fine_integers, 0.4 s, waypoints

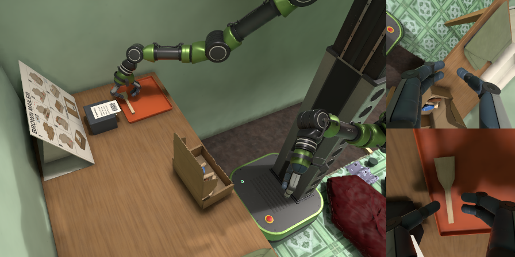R 672 -518 40, -1 0 -100, -100 -1 1, 35, tips 0 -26 129, 12 26 130, -12 25 130. L 386 255 177, 32 27 -91, 69 58 42, 23, tips 0 21 146, 12 -20 147, -12 -20 147. Base. Camera 915 513 1019, -34 -56 -76, -88 46 5
67176,-51848,4034,22293,-22015,-186,3469,0,-2622,12903,1152,2576,13046,-1151,2538,13049,38614,25530,17679,12246,26279,5827,2306,0,2063,14574,1152,-1953,14680,-1151,-1953,14661,0,0,0

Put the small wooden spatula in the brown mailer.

67270,-51730,709,22339,-22087,-117,2745,0,-2274,12922,1151,2269,13029,-1151,2233,13033,38615,25538,17678,12246,26280,5828,2316,0,2041,14568,1152,-2015,14678,-1152,-2013,14658,-2,-22,-4
